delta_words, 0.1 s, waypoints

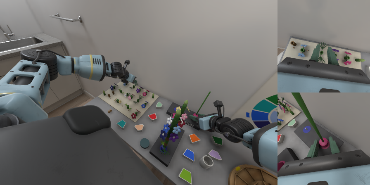R 311 486 342, -19 65 74, 97 0 25, 34. L -37 453 629, 42 73 54, 79 0 -61, 25. Base. Head 44 42. Camera 522, 0 67 74, 100 0 0

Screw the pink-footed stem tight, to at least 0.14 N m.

R right 2 ccw 19 L left 1 near 1 open 1 B500500500 E499500
